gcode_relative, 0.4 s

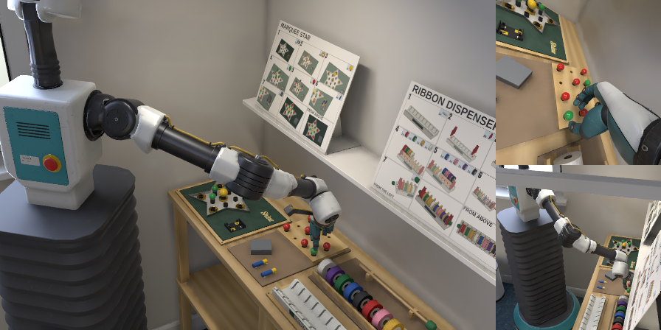R 280 -655 70, 0 0 -100, 99 12 0, 33, tips 15 23 124, 23 71 125, 7 70 125, -10 40 66, -22 39 59. Base. Camera -1188 -743 1160, 85 18 -49, 21 -98 1

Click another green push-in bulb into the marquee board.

G91 G1 X-0.6 Y0.1 Z-4.8 A-0.4 B0.2 C-0.2 S32.6
